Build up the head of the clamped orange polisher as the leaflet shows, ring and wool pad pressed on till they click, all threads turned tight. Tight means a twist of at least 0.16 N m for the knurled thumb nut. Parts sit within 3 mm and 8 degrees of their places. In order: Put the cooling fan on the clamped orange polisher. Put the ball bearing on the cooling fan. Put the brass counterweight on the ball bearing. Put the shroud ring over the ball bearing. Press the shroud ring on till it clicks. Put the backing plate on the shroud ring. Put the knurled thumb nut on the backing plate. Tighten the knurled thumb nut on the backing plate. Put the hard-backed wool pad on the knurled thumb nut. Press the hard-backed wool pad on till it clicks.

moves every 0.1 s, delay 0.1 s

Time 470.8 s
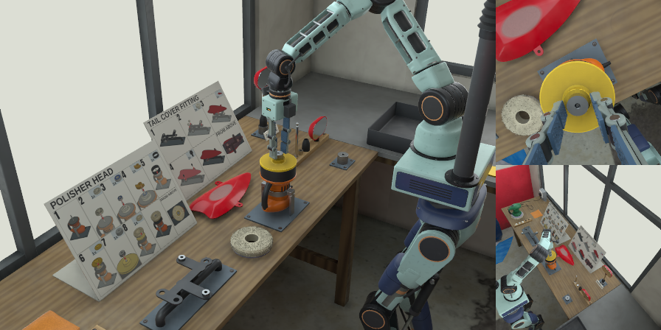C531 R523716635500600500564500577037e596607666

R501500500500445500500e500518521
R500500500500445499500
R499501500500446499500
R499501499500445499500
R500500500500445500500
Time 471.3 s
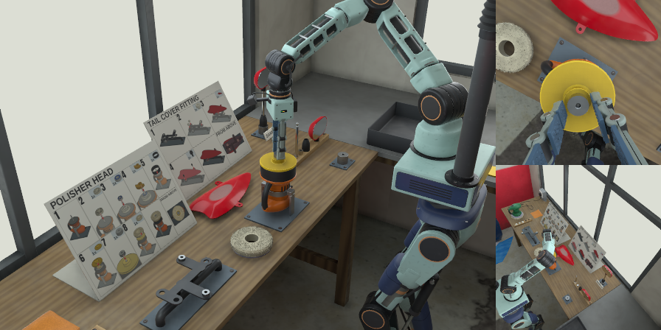C531 R523716635500600500468500595037e595616676

R500500500500445500500
R500500500500446499500e497521515
R500500499500445499500
R500501500500446499500
R500501500500445500500
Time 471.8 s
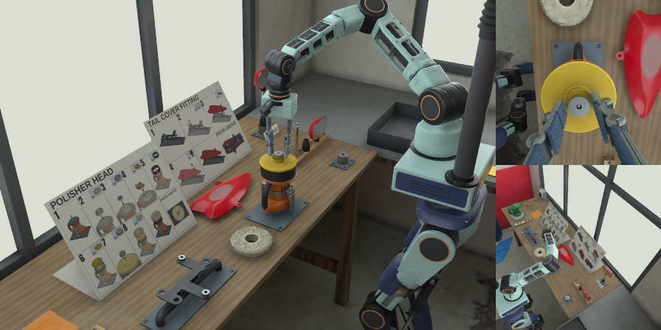C531 R523716635500600500402500521037e594627684

R500500500500445500500e497520511
R500500500501444499500
R500500499501444499500
R499500499500446499500e497518507
R500500500500446499500
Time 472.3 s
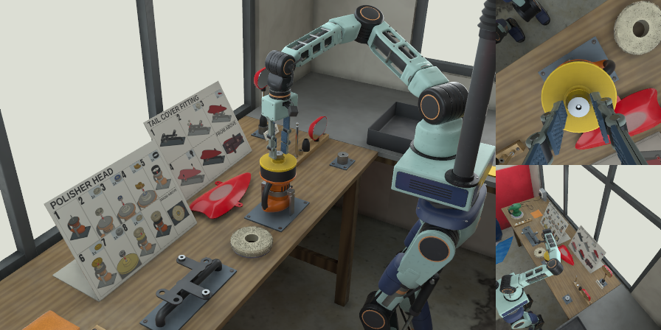C531 R523716635500600500432500427037e592636689

R500500501500457500500
R500500499500479500500
hold
hold
R500500500500500500486
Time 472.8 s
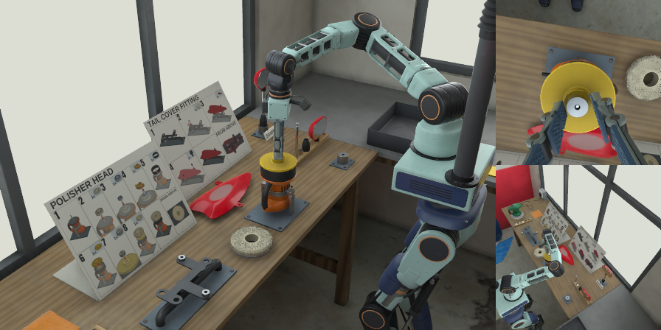C531 R523716635499600500485500401037e591641691

hold
hold
hold
hold
hold
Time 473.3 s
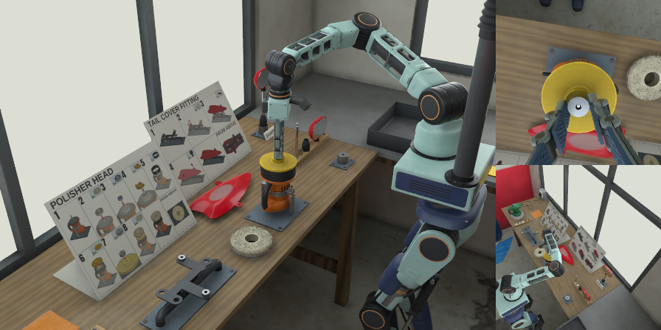C531 R523716635500600500485500401028e591641691

R500500499500513500500
R500500499500535500500e501492497
R500500499500550501500
R500500499500554501500
R500500499500554501500e503485494
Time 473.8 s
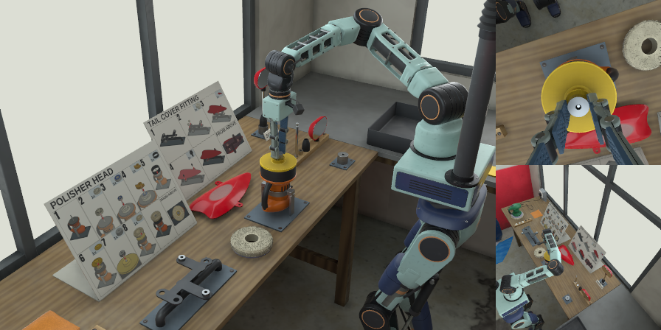C531 R523716635500600501428500430028e592636689

R500500500499554501500
R500500500499555501500
R500500500500555501500
R501500500500555500500
R501500500500555500500
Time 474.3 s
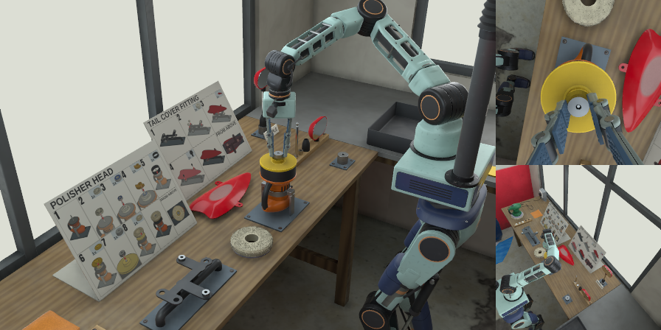C531 R523716635500600500403500525028e594626684

R501500500500555501500e503482488
R501500500501555501500
R501500500500554500500
R501500500500556500500
R501500500500555500500
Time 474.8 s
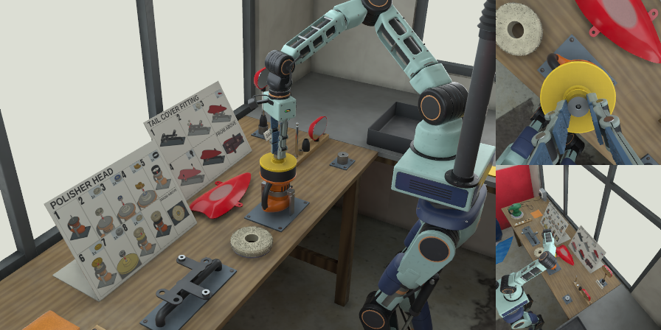C531 R523716635500600500462500592027e595618678

R501500500500554500500
R501500500500555500500e501484483
R502500500501555500500
R502499500501555500500
R502499500500554500500
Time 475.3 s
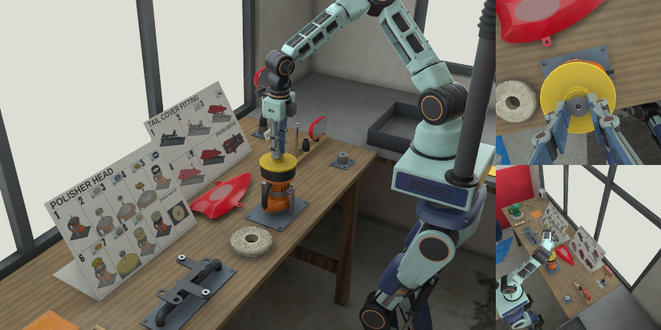C531 R522716635500600500560500580027e595609668

R502499500500555500500
R502499500501555500500
R502499500501554500500
R502499500500555500500
R502499500500555500500e500492484
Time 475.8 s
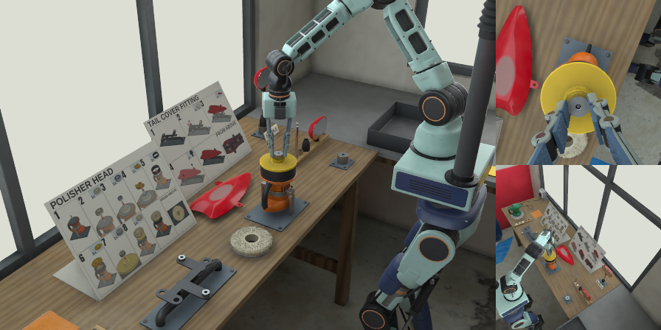C531 R522717635500600500600500491027e596602657

R502499500501555500500
R501499500501543500500
R501499500500520500500
R501499500500505500500
hold
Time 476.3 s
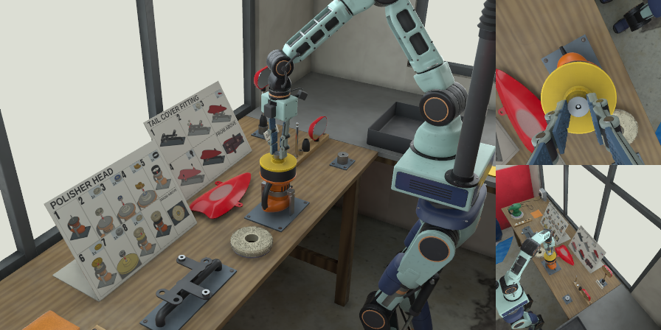C531 R522717635499600500570500429027e595599650

hold
R501499500500500500510
hold
hold
hold
R500500500500487500500
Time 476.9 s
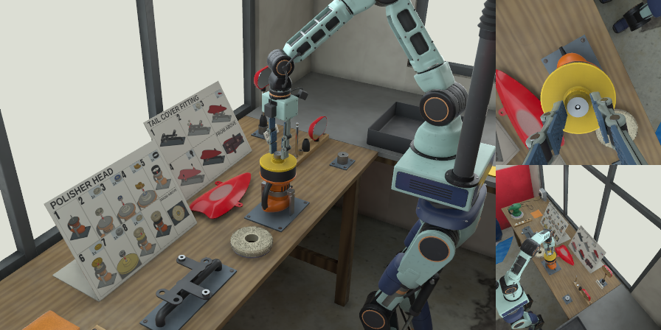C531 R523716635499600500570500428037e596598650

R500500500500465500500
R500500500500450499500
R500501501500447499500
R500501500500446500500
R500500500500445500500e501511521
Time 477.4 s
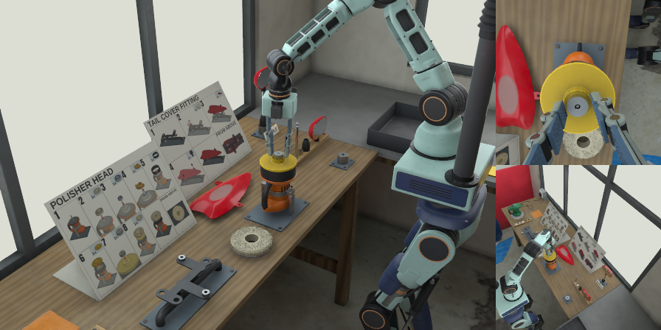C531 R523716635500600500599500484037e596601656

R500500500500445500500
R499500500500446500500
R500500500500445499500
R500500500500445499500
R500501500500445500500e499518522
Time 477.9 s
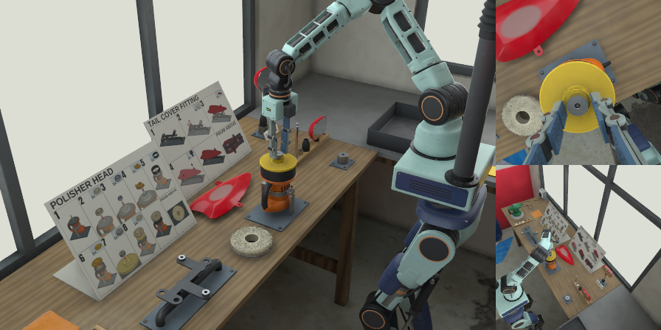C531 R523716635500600500564500577037e596607666

R500501499500445500500
R500501500500445500500
R499500500500445499500
R500500500500445499500
R500500500500445500500
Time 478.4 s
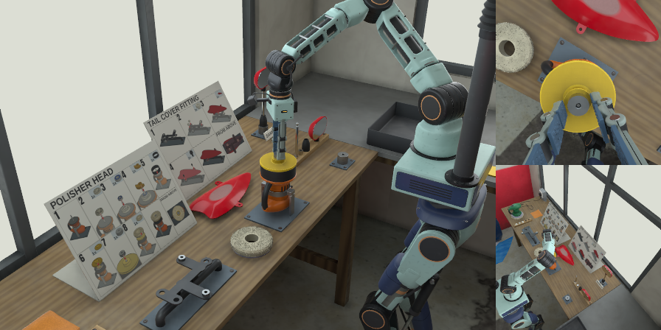C531 R523716635500600500468500595037e595617677

R500501500500446500500e498521516
R500501499500446499500
R499501500500446499500
R500500500500446500500
R500500500500446500500e497520511
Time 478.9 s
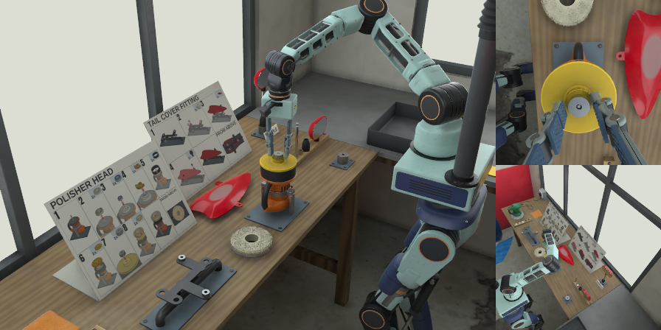C531 R523716635500600500402500520037e593627684

R500500499501446499500
R500500499501444499500
R500500499500445499500e497518508
R500500500500445499500
R499500500500444500500
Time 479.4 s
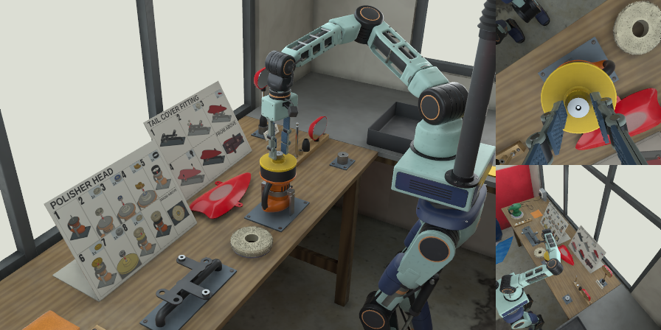C531 R523716635500600500439500420037e591639690

R500500499500457500500e498514505
R501500500500480499500
hold
hold
R500500500501500500486
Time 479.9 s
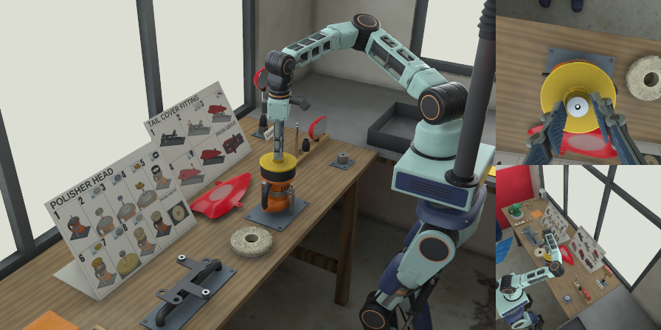C531 R523716635500600500485500401037e591643691

hold
hold
hold
hold
hold
R500500499499513501500
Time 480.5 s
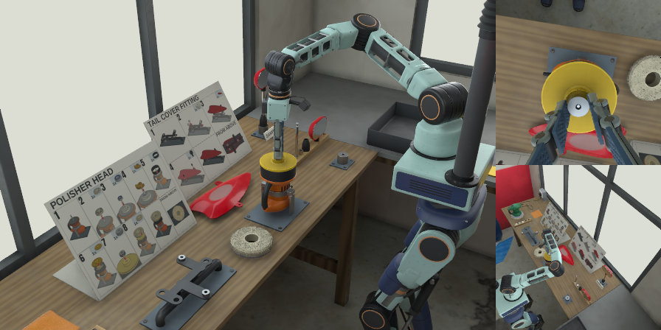C531 R523716635500600501485501401028e591642691

R500500499499534501500
R500500499499550501500
R500500499500554500500e502485494
R500500499500555500500
R500500500500555501500
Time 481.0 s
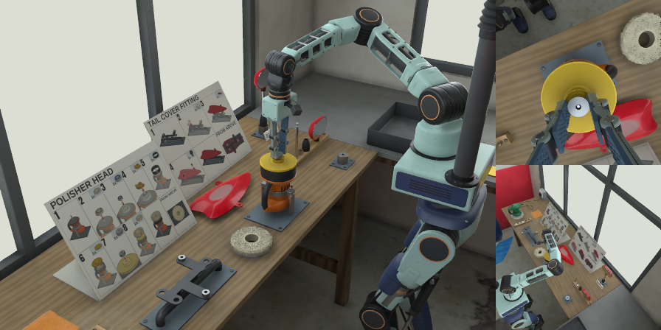C531 R523716635500600500428500430028e592636689

R500500500500555501500
R500500501500554501500e503484492
R501500501500555501500
R501500501500555501500
R501500501501555501500
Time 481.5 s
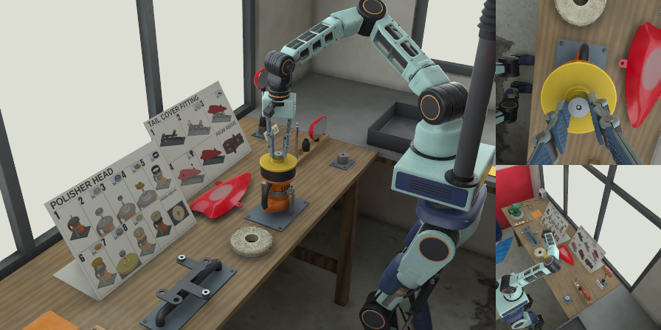C531 R523716635500600500403500525027e593627684

R501500501501555500500
R502500501500556500500e502482485
R502500501500556500500
R502500500501556500500
R502500500501555500500
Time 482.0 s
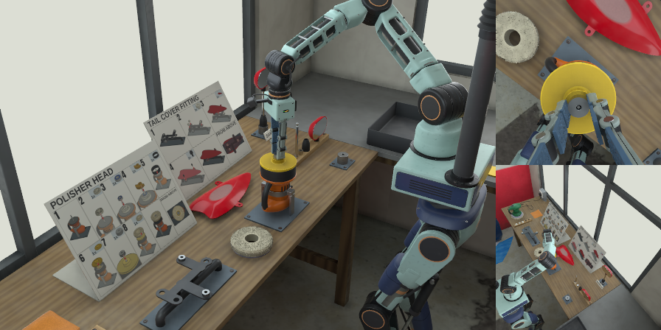C531 R522716635499600499472500596027e595617677

R503500500500554500500
R503500500500555500500
R502500500500554500500e500486482
R502500499500555499500
R502499499500555500500
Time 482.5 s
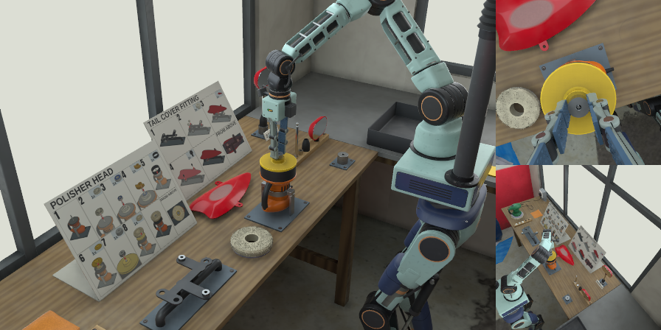C531 R522717635499600500568501574027e596607666

R502499499500555500500
R502499499500555500500
R502499499500555500500
R502499499500555500500
R501499499500554500500
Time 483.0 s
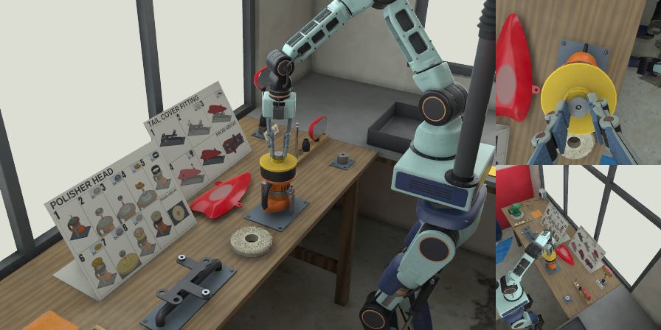C531 R523717635499600500598501479027e596601655

R501499499500542500500
R501499499500520500500
hold
hold
R501499500500500500510
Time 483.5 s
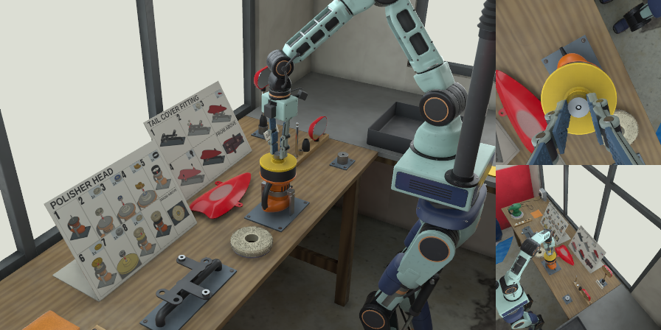C531 R523717635500600500570500428027e595599650

hold
hold
R500500500
R499500500500496500500
R500500500500477500500e500504510
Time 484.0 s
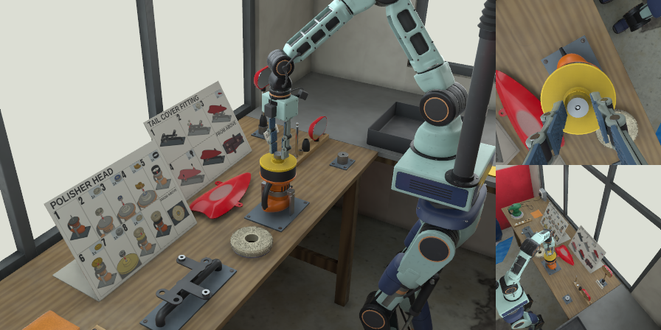C531 R523716635500600500570500428037e596598650

R500501500500456500500
R500501501500446500500
R500500500500445499500
R500500500500446499500
R499500500500445500500e500513522
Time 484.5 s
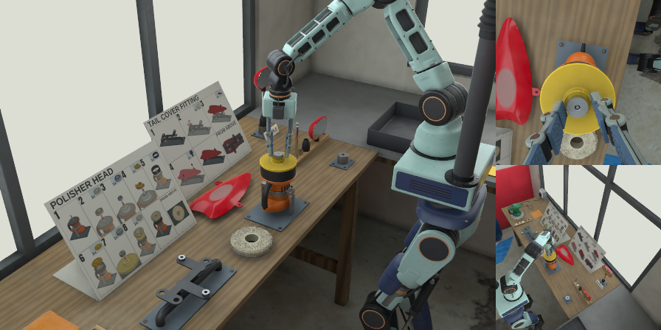C531 R523716635500600500600500495037e596602657

R500500500500445500500
R500501500500446500500
R500501500500445499500
R500500500500446499500
R499500499500446500500
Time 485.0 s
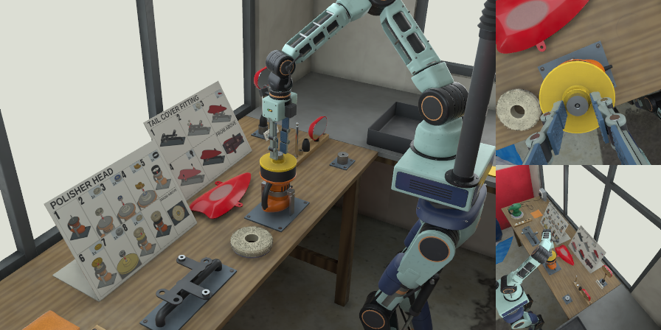C531 R523717635500600500555500583037e595609668

R500501499500446500500e499518520
R500501499500446499500
R500500501500445499500
R500500500500445500500
R500500500500445500500
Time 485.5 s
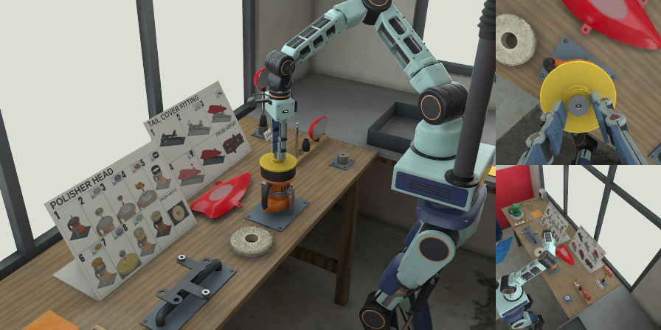C531 R523716635500600500458500591037e594618678

R500500500500446499500e497521514
R500501500500446499500
R500501500500446500500
R500500499500445500500e496520511
R500500499501446499500
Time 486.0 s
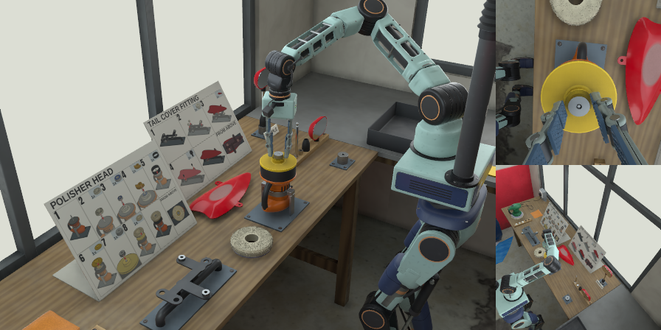C531 R523716635499600500400499500037e593631687

R499501500501446499500
R500500500500446499500e497518508
R500500500500445499500
R500500500500445500500
R500500499500449500500e497516505
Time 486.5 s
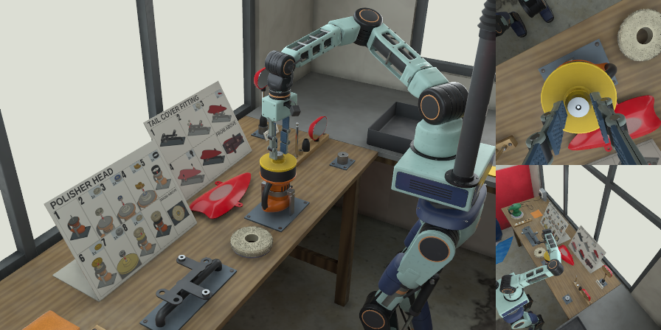C531 R523716635500600500439500420037e592638690

R500500500500468500500
hold
hold
R500500499501500499486
hold
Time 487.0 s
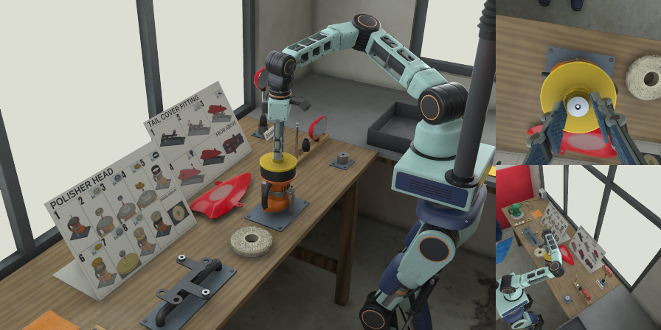C531 R523716635499600500485500401037e591643692

R500500500500500500500
hold
hold
hold
R500500499500504500500
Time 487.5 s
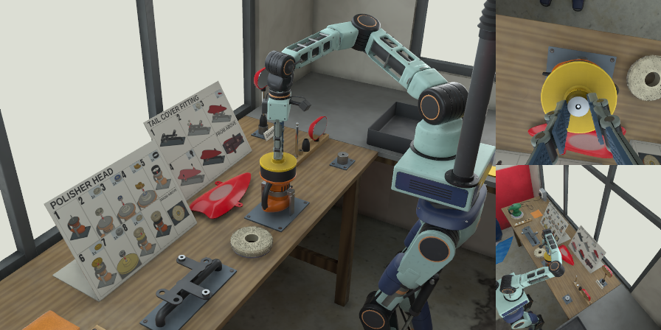C531 R523716635500600500485500401028e591643691

R500500499500522500500
R500500499500541500500
R500500499500550501500e503487496
R500500499500551501500
R500500499499552501500
